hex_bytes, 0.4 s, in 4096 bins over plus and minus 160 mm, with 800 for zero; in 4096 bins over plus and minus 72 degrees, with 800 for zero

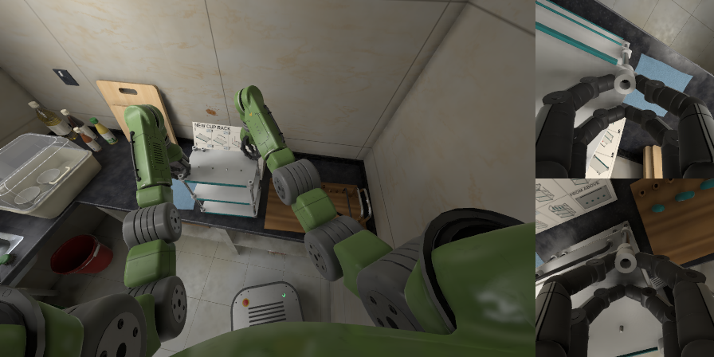R -59 570 534, 0 100 1, 88 1 -47, 15, tips 18 -14 146, 18 17 147, -18 6 143, -18 -6 143. L -350 570 437, 1 100 1, -95 1 -31, 15, tips 18 15 146, 18 -16 146, -18 -6 142, -18 6 142. Base. Camera 897, 0 81 58, 100 0 0

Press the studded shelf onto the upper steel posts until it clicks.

8027FA7D8800800800FF97FE79C82280089A8378008268138007D18187FA7FD7C9800800800FFF7FF87883780076783E8007D9819800828814800800800
